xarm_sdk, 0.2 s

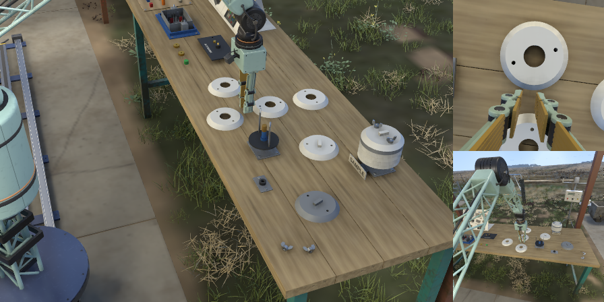R 676 -573 47, -1 0 -100, 63 78 0, 25. Base. Camera -789 -1374 1201, 66 40 -63, 52 -85 1
arm.set_servo_cartesian([676.4, -573.3, 47.1, -179.7, -0.3, 141.3])
arm.set_gripper_position(119)
base.move(0.0, 0.0, 0.0)

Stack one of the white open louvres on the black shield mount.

arm.set_servo_cartesian([676.6, -573.8, 43.5, -179.8, 0.0, 141.3])
